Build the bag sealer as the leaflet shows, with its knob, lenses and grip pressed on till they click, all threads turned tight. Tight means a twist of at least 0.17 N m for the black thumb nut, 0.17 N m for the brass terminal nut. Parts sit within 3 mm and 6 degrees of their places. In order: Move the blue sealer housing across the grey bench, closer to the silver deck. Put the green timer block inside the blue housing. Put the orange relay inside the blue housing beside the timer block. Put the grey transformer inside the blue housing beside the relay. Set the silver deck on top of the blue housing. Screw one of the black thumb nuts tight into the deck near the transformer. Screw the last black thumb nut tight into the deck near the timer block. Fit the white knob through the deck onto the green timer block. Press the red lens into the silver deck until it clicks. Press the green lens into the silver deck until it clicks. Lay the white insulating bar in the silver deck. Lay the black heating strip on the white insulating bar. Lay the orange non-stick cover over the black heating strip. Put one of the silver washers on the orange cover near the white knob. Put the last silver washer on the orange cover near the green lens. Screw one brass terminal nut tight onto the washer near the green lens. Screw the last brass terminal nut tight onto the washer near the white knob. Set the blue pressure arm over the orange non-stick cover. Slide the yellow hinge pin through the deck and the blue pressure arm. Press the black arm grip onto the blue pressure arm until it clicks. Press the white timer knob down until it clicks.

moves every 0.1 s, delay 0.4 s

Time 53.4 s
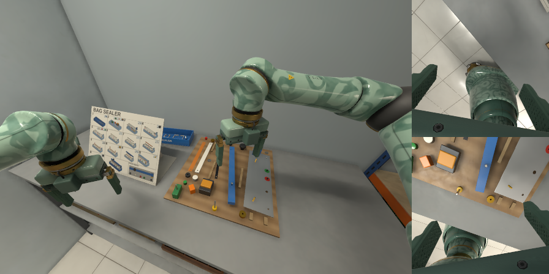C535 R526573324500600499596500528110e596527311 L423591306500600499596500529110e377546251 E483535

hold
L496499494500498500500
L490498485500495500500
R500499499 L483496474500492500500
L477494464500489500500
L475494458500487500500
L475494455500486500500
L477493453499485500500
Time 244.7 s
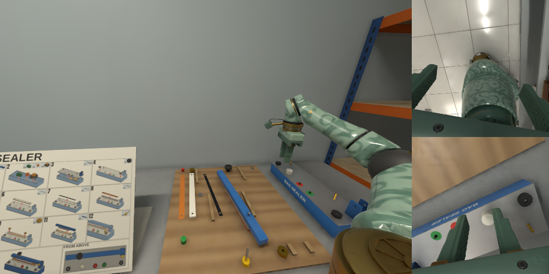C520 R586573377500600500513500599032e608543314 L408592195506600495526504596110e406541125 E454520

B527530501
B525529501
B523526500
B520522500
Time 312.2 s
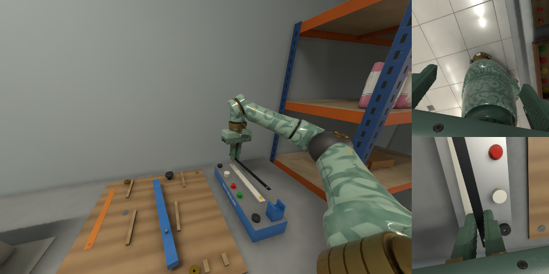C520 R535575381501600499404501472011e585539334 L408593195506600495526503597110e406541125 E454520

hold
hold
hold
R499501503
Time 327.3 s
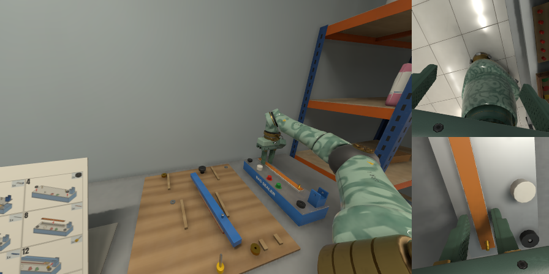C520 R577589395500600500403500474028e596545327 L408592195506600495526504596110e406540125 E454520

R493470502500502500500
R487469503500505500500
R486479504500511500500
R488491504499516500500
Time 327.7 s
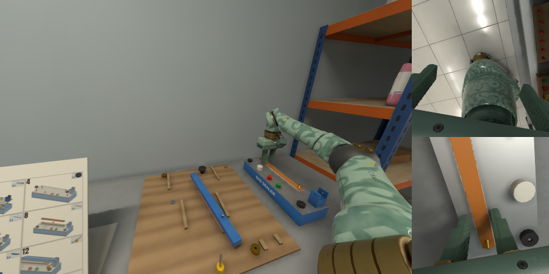C520 R577585395500600500403500474028e595544327 L408592195506600495526504596110e406540125 E454520

R489498503499518500500
R488499503500519500500
R488499503500519500500
R489499503500518500500
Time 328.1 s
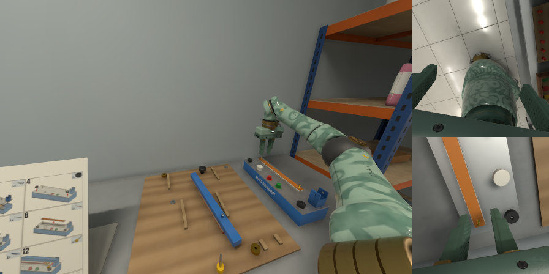C520 R572575397500600500401500486028e590540330 L408592195506600495526504596110e406540125 E454520

R489500503500518500500e492495503
R489500504500518500500e492495503
R488499504500518500500e491496503
R489500503500519500503e492498504
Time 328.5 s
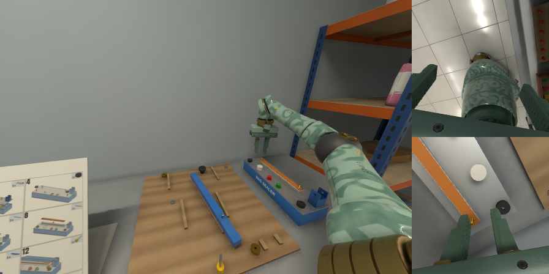C520 R567575398500600500401500514028e587538332 L408592195506600495526504596110e406540125 E454520

R489499503500519500500e493498503
R489499503500518500500
R488499503500518500500
R488500503500518500500
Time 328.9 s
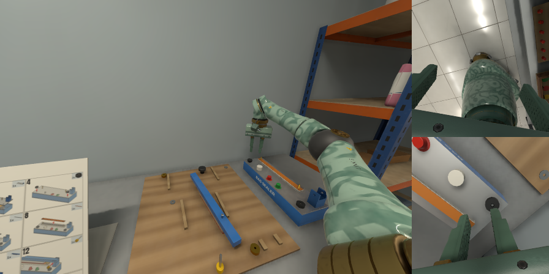C520 R562575400500600500409501541028e583536334 L408592195506600495526504596110e406540125 E454520

R489500503500518501500
R489499503500518501500
R489500503500518500500
R489500504500518500500
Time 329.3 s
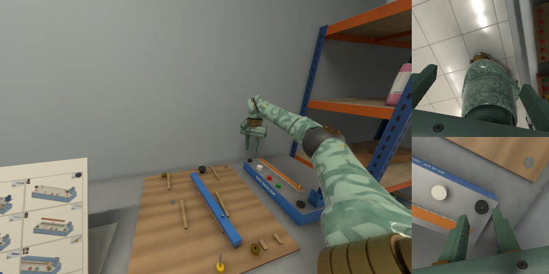C520 R557575402501600499424501565031e579536336 L408592195506600495526504596110e406540125 E454520

R489500503500519500500
R489499503500519500500
R489499503500518500500
R488499503500518500500
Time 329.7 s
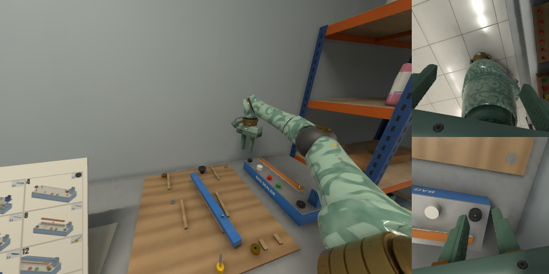C520 R552575403500600500444500583031e575535338 L408592195506600495526504596110e406540125 E454520

R489499503500518500500
R489500503500518500500
R489500503500518500500
R488500503500518500500
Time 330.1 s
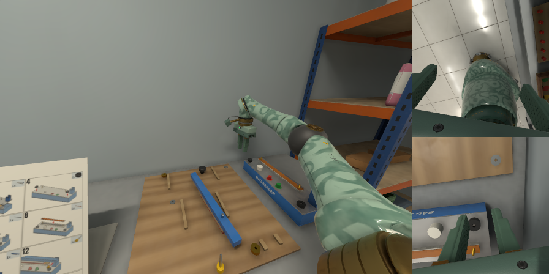C520 R547575405500600500470500595031e570535339 L408592195506600495526504596110e406540125 E454520

R489501503500518500500
R488502504500519500503
R485509505500519500500
R482517505500518500500
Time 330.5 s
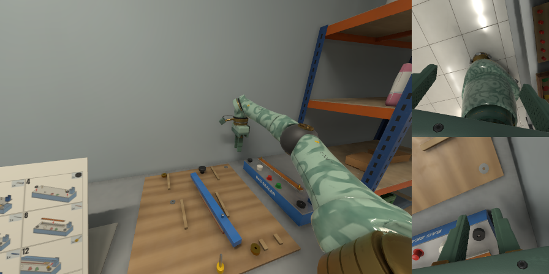C520 R542575407500600500497500600031e565535341 L408592195506600495526504596110e406540125 E454520

R485526504500516500500
R489531503500513501500
R494530502500507501500
R497524501
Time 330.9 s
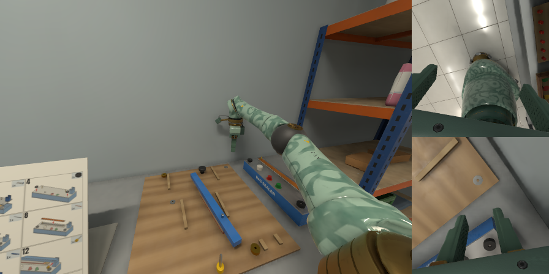C520 R535578409501600500525500597034e558537342 L408592195506600495526504596110e406540125 E454520

R500513500
hold
hold
hold
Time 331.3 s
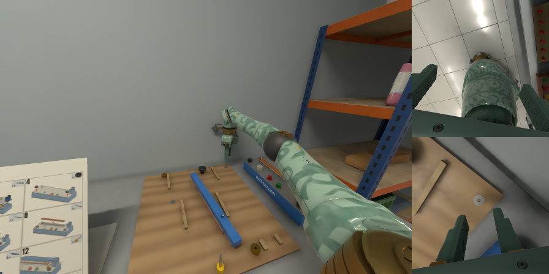C520 R531591410500600499540501592034e557543343 L408592195506600495526504596110e406540125 E454520

R499507500
R499516499
R499521499
R499520499500501500500
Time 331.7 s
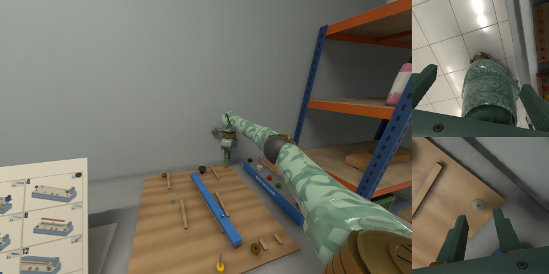C520 R531593410500600500540500592034e557544343 L408592195506600495526504597110e406540125 E454520

R499515499
R500510500
R500505500
hold
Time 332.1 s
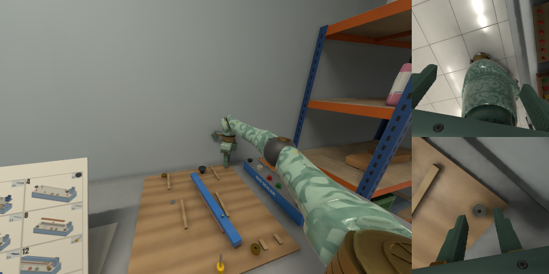C520 R531600410500600500540500592034e557548343 L408592195506600495526504596110e406540125 E454520

hold
R501503500500500500481
hold
hold
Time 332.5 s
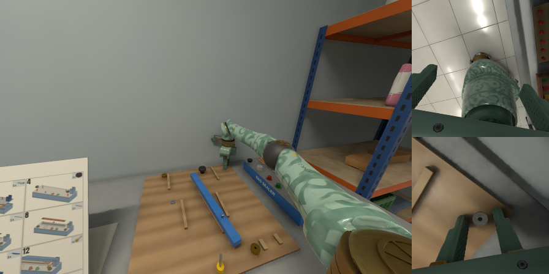C520 R530603410500600500540500591034e557549343 L408592195506600495526503597110e406540125 E454520

R501503500499500500495
hold
R500503500500500500500
R500500500
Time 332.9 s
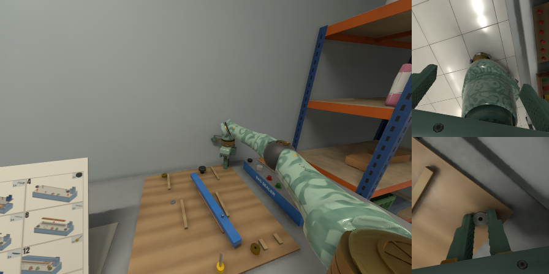C520 R530603410500600500540500591018e558549343 L408592195506600495526503596110e406540125 E454520

R501495500
R501486500
R501475499
R500469499
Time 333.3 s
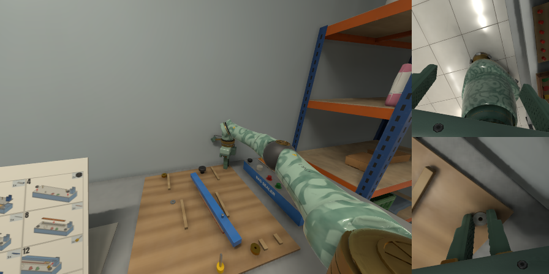C520 R530603410500600500540500591018e557549343 L408592195506600495526503596110e406540125 E454520

R500468499
R500472499
R500480499
R500488500
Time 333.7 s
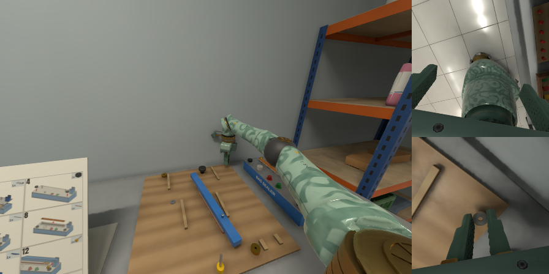C520 R531594410500600500540500591018e557544343 L408592195506600495526504597110e406540125 E454520

hold
hold
hold
hold
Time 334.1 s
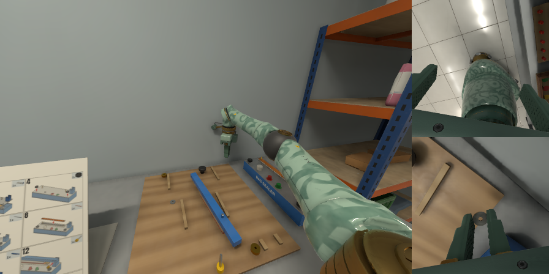C520 R530585410500600500540500591018e556540343 L408592195506600495526504596110e406540125 E454520

R505490499500499500500
R513480498500497500500
R525476497500495500500
R535479496500492500500
R543487495500488500500
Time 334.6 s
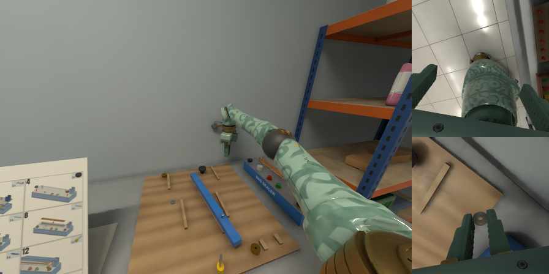C520 R531584410500600500540500592018e556539343 L408592195506600495526504596110e406540125 E454520

R547495495500485500500
R549499495500483500500
R548500495500483500500
R544505495500486500500
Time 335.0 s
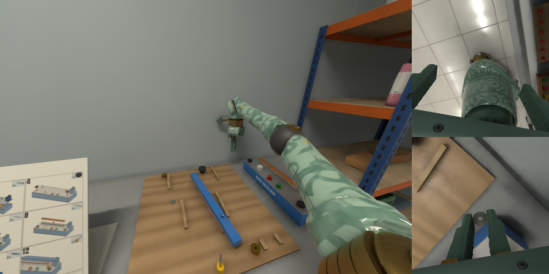C520 R542575408500600500531500595018e565535341 L408592195506600495526504597110e406540125 E454520

R538511496500490500500
R524517498500494499500
R510518499
R502511499
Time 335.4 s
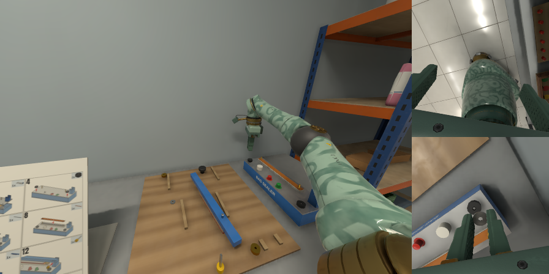C520 R563575406500600500507500600018e578537337 L408592195506600495526503597110e406540125 E454520

hold
R500500500
R500500500
R501500500
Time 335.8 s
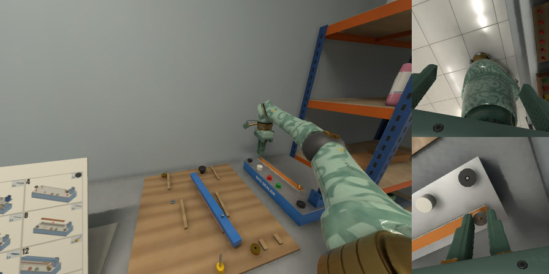C520 R572582405501600499499501600018e582540335 L408592195506600495526504596110e406540125 E454520

R505501499
R508502499
R506503499
R502504500
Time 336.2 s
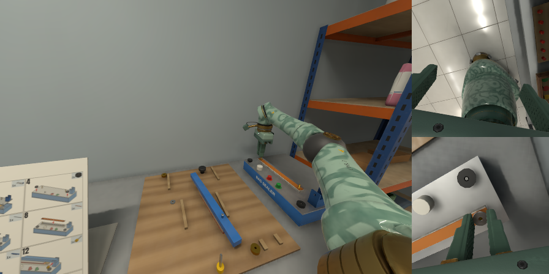C520 R572583405500600500499501600018e582540335 L408592195506600495526504596110e406540125 E454520

R500505500
R500504500
R501504500
R501504499
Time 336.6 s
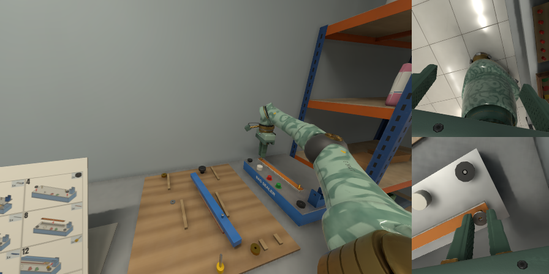C520 R574584405500600500499500600018e583541335 L408592195506600495526504596110e406540125 E454520

hold
hold
R500500500
hold
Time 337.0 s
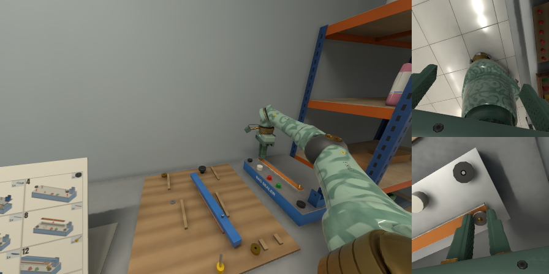C520 R574586405500600499499501600018e584541334 L408592195506600495526504596110e406540125 E454520

hold
R500502500
R500505499501500500510
R501504499
hold
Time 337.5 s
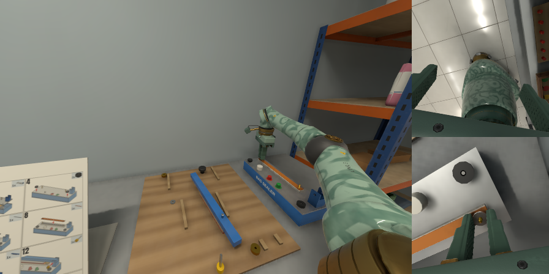C520 R574587405500600499499501600018e584542334 L408592195506600495526504596110e406540125 E454520

hold
R499498500
R500488500
R498476498
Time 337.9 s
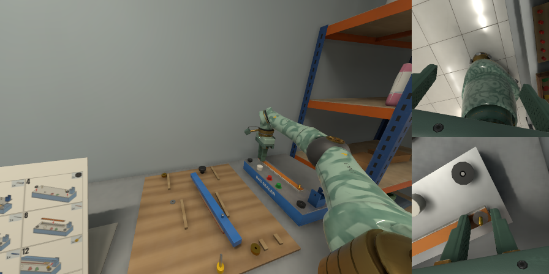C520 R574588405500600500500500600028e585542334 L408592195506600495526504596110e406540125 E454520

R489468493
R477467487
R464479480499499500500
R455493475
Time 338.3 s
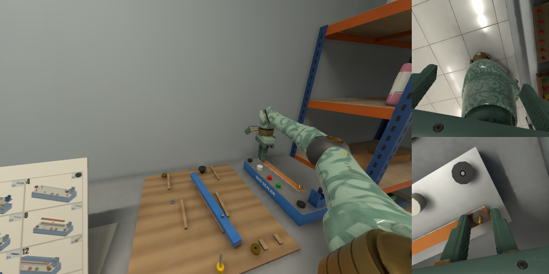C520 R574585405500600500499500600028e584541334 L408592195506600495526504596110e406540125 E454520

R452500473499499500500
R451500473500498500503
R450501472e496497503
R450502472499498501500
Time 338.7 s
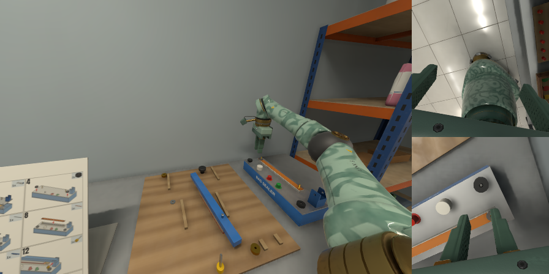C520 R562574399500600500499500600028e585539333 L408592195506600495526504596110e406540125 E454520

R450503473
R450506473499498501500
R450507473
R450508472499498501500
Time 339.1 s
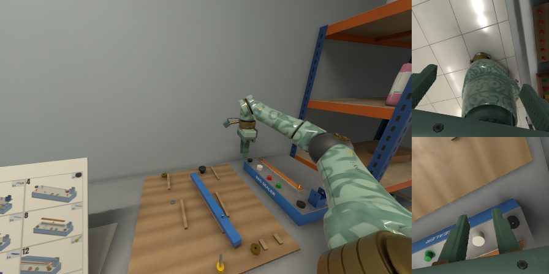C520 R540575387501600501497499600031e584539334 L408592195506600495526504596110e406540125 E454520

R450509473
R449509473500498501503
R450509472e468498509
R451509472499499500500e465499508
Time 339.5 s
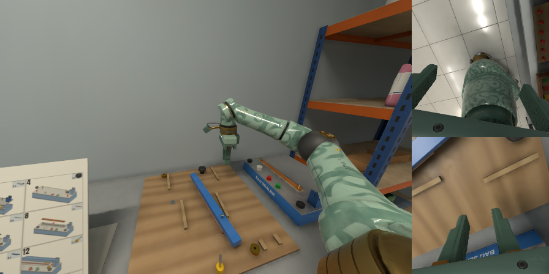C520 R519577376501600501494499600031e575539338 L408592195506600495526504596110e406540125 E454520

R450508473499498500500
R451509474
R454512474500499501500
R458516477500499501500
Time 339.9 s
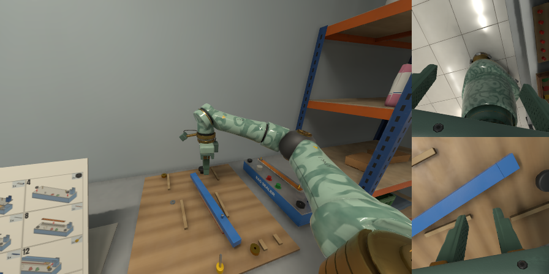C520 R497581365501600501492499600034e562539342 L408592195506600495526504596110e406540125 E454520

R472521485
R488522493
R498514498
hold
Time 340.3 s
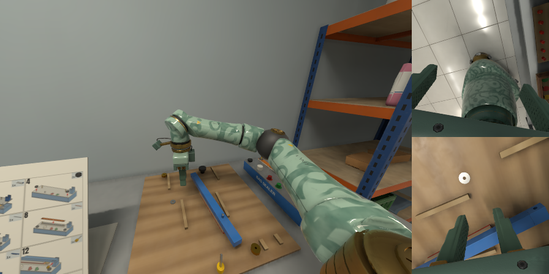C520 R477585354501600500490500599034e545541343 L408591195506600495526504596110e406540125 E454520

hold
hold
R500507500
R500516499
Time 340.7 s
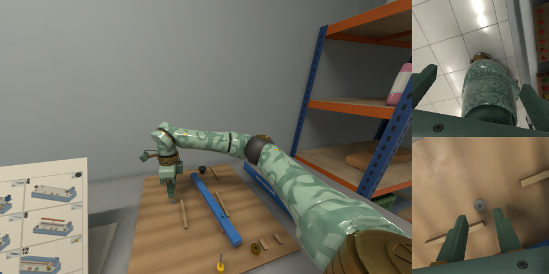C520 R471593351500600500489500599034e542545343 L408591194506600495526504596110e406540125 E454520

R500521499
R500520500
R500516500
R500510499
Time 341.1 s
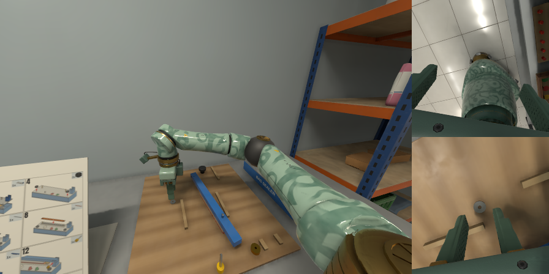C520 R471596351500600500489500599034e542547344 L408592195506600495526504597110e406540125 E454520

R500505499
hold
hold
R500502499500500500481
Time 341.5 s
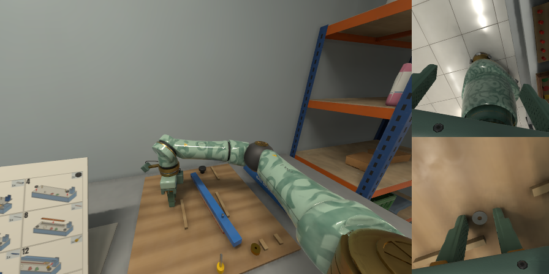C520 R471603351500600500489500599034e542550344 L408591195506600495526504596110e406540125 E454520

hold
R500502500
hold
R501501500
R501495500500500500493
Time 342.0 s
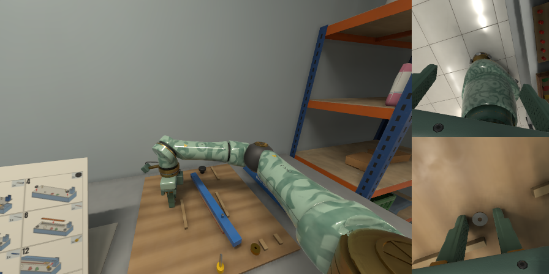C520 R471603351500600500489500599020e542550344 L408592195506600495526503597110e406540125 E454520

R501487500500500500504
R500475500
R500467499
R500462499
R501460500
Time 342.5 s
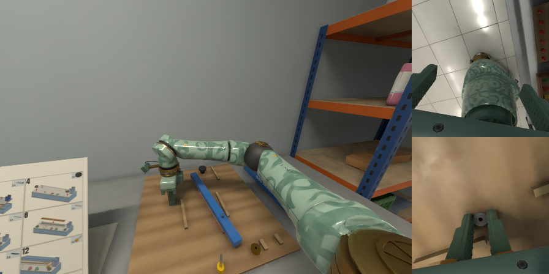C520 R471601351500600500489500599019e542549343 L408591194506600495526504596110e406540125 E454520

R501461500
R501463499
R500471499
R500480500
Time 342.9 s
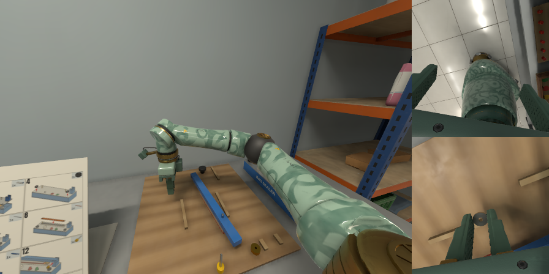C520 R471585351500600500489500599019e542541343 L408592195506600495526504596110e406540125 E454520

R501490500
hold
hold
hold
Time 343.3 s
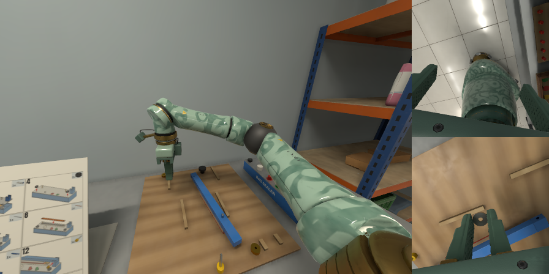C520 R471573351500600500489500599019e540534342 L408592195506600495526504596110e406540125 E454520

B499500496
B494502483
B488504466
B483506451
B480507441
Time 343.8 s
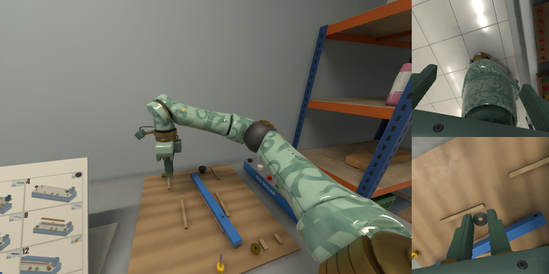C520 R471572351500600500489500599019e541533342 L408592195506600495526503596110e407540125 E454520

B478508435
R500499499 B479508436
R500499499 B481508442
B484506454
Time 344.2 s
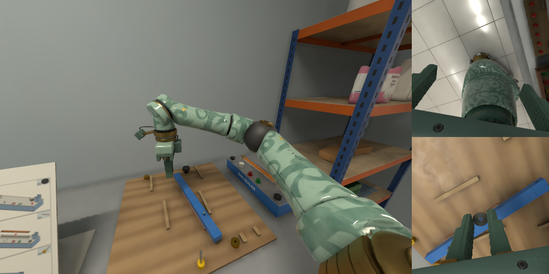C520 R471572351500600500489500599019e540533342 L408591195506600495526504596110e406540125 E454520

B489503470
B496501487
hold
hold
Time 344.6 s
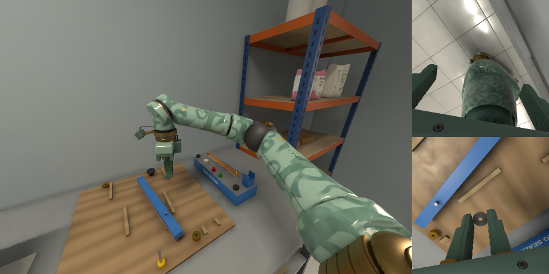C520 R471572351500600500489500599019e540533342 L408592195506600495526504596110e406540125 E454520

hold
hold
hold
hold
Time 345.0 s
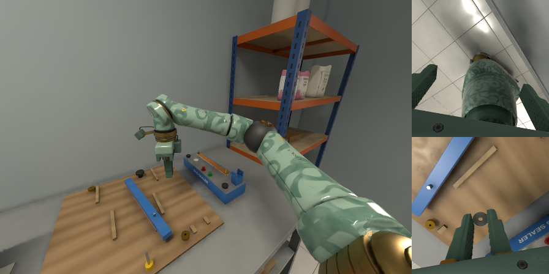C520 R471572351500600500489500599019e541533342 L408592194506600495526504596110e407540125 E454520

hold
R510500504500499500500
R520500510500498500500
R531500515500496500500
R539501519500495500500
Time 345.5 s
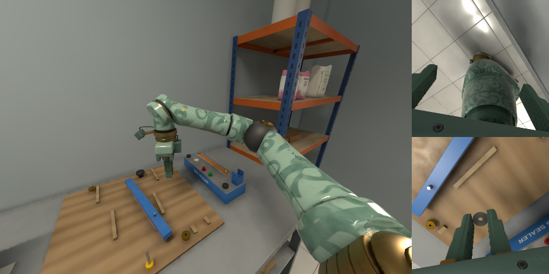C520 R471572351500600500489500599019e540533342 L408592195506600495526504596110e406540125 E454520

R543501521500495500500
R544502522500495500500
R545502522500494500500
R545501522500494499500
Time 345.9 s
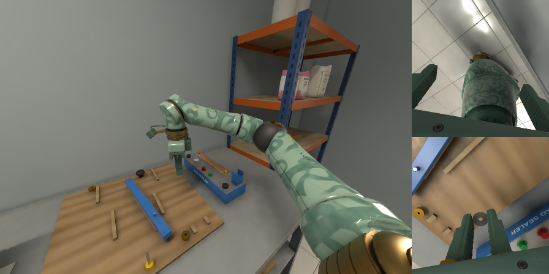C520 R483572357500600500484500599019e552534342 L408592195506600495526503597110e406540125 E454520

R544501522501494499500
R544502521501494500500
R541507520500494500500
R535513518500495499500
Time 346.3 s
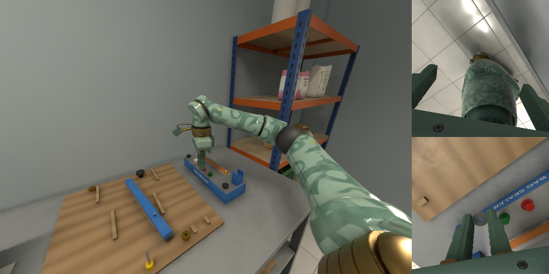C520 R503573366500600500475500597019e567535340 L408591195506600495526503597110e406540125 E454520

R522517512
R509517504
R502511500
hold
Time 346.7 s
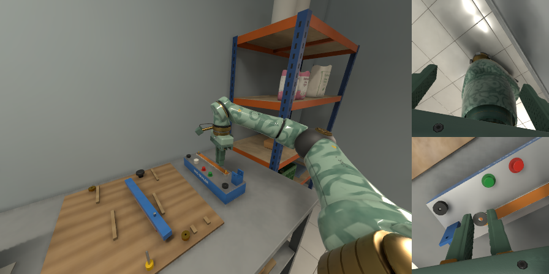C520 R520577375500600500467500594019e578538336 L408591195506600495526503597110e406540125 E454520

hold
hold
R504503501
R506507502
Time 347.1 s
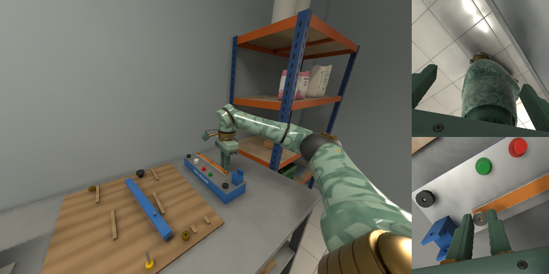C520 R522582376500600500467500594019e581540336 L408591195506600495526504596110e406540125 E454520

R505507501
R502505500
R500504500
R500504500
R501504500
